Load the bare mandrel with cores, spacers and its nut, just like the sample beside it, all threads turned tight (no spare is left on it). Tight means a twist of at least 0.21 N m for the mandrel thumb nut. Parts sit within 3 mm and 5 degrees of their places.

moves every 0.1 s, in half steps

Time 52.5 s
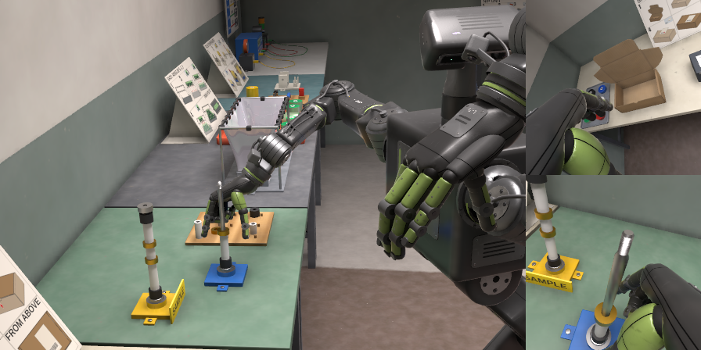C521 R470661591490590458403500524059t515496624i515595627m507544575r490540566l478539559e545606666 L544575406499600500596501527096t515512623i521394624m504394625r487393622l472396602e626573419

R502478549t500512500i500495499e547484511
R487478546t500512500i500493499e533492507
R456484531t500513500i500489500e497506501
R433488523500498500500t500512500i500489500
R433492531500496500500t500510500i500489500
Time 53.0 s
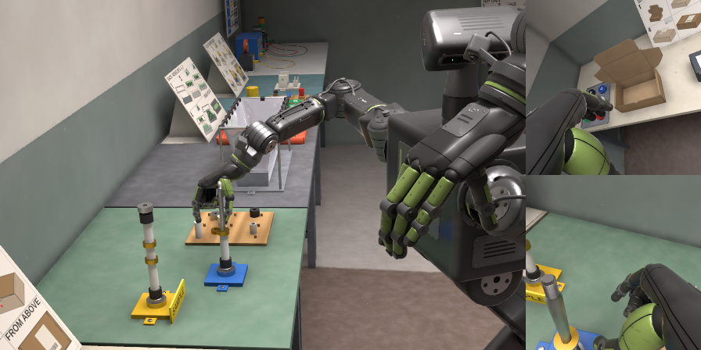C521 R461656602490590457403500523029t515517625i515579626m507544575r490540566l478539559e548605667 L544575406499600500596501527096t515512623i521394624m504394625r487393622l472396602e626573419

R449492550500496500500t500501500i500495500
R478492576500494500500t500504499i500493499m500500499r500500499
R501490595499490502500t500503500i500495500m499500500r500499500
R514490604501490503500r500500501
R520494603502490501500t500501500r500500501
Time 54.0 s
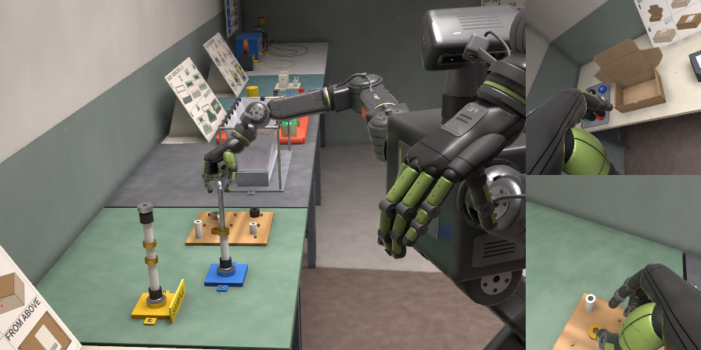C521 R463658652497590456400500508018t515524624i515569626m506543574r490540566l479539559e563603669 L544575406499600500596501527096t515512623i521394624m504394625r487393622l472396602e626573419

R496552576
R495548556503498499500
R496532536
R496514517
R498502503
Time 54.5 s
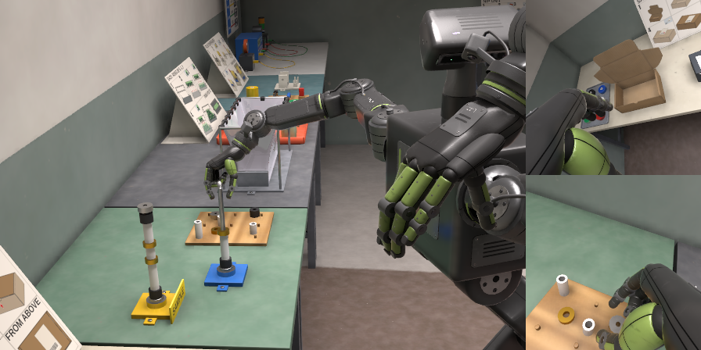C521 R462667664497590456400500506018t515524624i515570626m506543574r490541566l479539560e558606668 L544575406499600500596501527096t515512623i521394624m504394625r487393622l472396602e626573419

hold
hold
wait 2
R499500497
hold
hold
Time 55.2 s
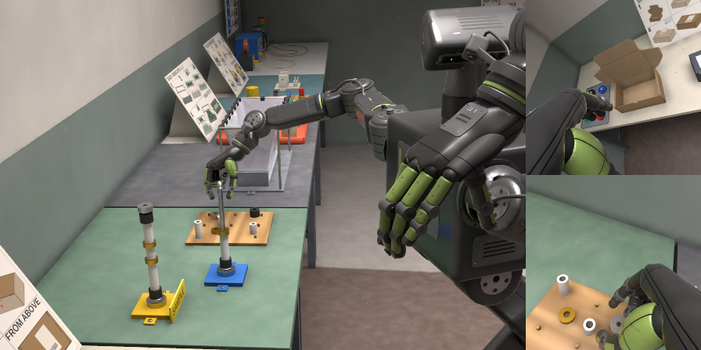C521 R462667663497590457400500506018t515524624i515570626m506543574r490541566l479539560e558606668 L544575406499600500596501527096t515512623i521394624m504394625r487393622l472396602e626573419

R499516483
R499534468
R499546468
R498548477
R499542487
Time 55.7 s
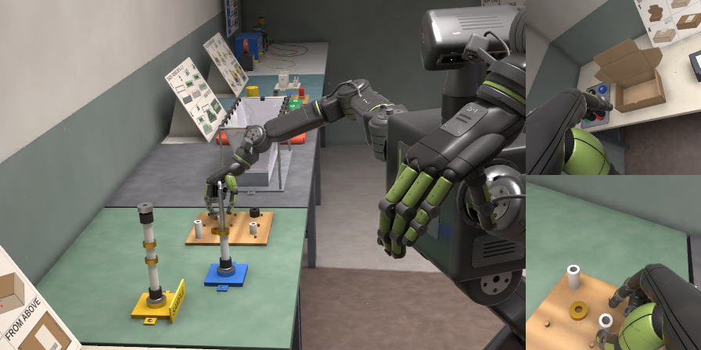C521 R462678657498590456400500506018t515524624i515570626m506543574r490541566l479539560e556607668 L544575406499600500596501527096t515512623i521394624m504394625r487393622l472396602e626573419

R499532494
R498516499
R500504500
hold
hold
R498498499t500506500i500493500
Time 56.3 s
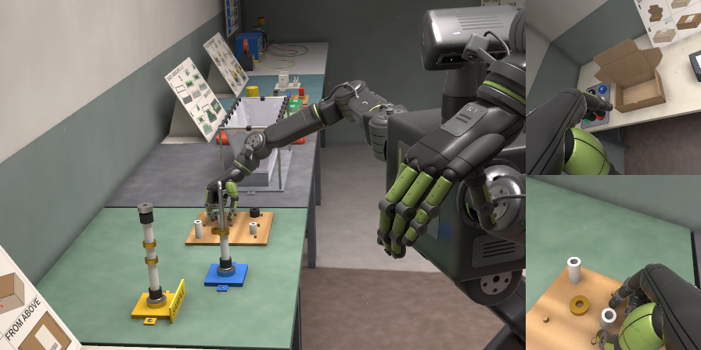C521 R462681657497590456400500506018t515524624i515570626m506543574r490541566l479539560e555607668 L544575406499600500596501527096t515512623i521394624m504394625r487393622l472396602e626573419

Rt500503500i500496500
Rt501509498i501491498m500500499r500500499l500500499
Rt499505500i500494500m500500501r500499500l501500500
Rt500503500i500496500m500500501
Ri500499499
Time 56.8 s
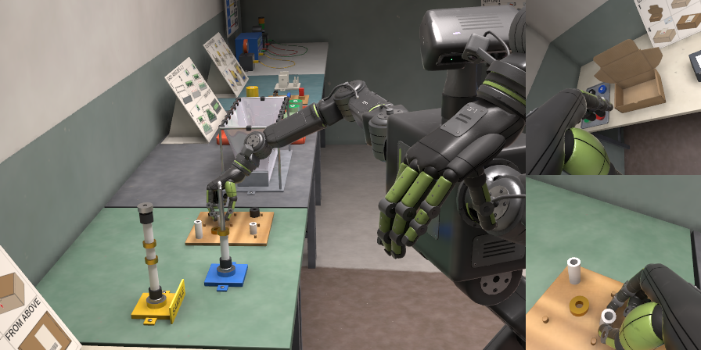C521 R462681657497590456400500506007t515530624i516562626m506543574r490540566l479539559e555607668 L544575406499600500596501527096t515512623i521394624m504394625r487393622l472396602e626573419

Rt501509497i501491496m500500497r500501498l500501498
Rt502517494i503484494r500500497l500500497
R498496499t502518493i503483493m500500497r500500497
R498476499t501519493i503482493m500500497r500500497l500500498
R499450497t501518494m500500497r500500497l501501498
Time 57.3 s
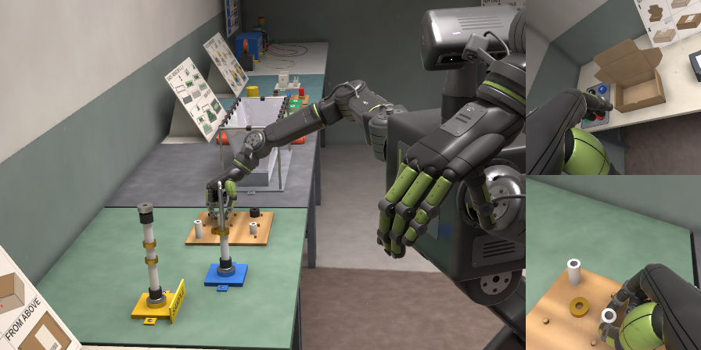C521 R462679657497590456400500506004t516533623i516560624m506544571r490540563l479539556e555607668 L544575406499600500596501527096t515512623i521394624m504394625r487393622l472396602e626573419

R502422494m500500497r500500497l501501498
R501402487500502500500t502518494m500500497r500500497l500501498
R501394477500504500500
R503394466498506499500m500500497r500501497l500500498e528488501
R504400457498508499500
